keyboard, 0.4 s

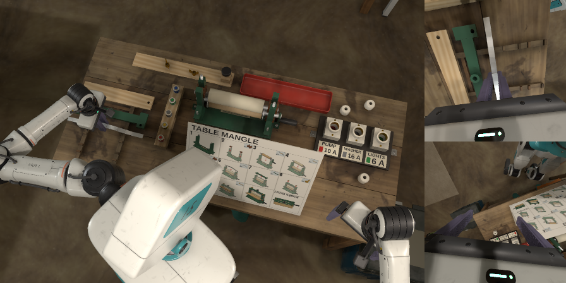R 326 1064 99, 0 100 0, -71 0 70, 128. L -433 1386 524, -1 100 0, -25 0 -97, 15. Base. Camera 2214, -3 95 31, 100 3 0

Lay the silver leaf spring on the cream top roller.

L> d55 r58 w6 x15
